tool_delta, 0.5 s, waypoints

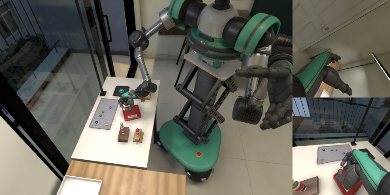R -159 837 709, -31 89 -33, -74 0 68, 2, tips 18 33 106, 19 58 108, 6 43 69, -10 41 61, -22 40 55. L 215 300 283, -93 -6 -36, -33 -31 89, 96, tips 15 12 123, 21 -106 124, 4 -106 125, -13 -107 122, -28 -104 102. Camera 912, -3 72 69, 100 4 0

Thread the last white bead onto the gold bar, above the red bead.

R542391482508501485498t500502499i500497498m500500500r500500500l500500500 L501500500500500500500
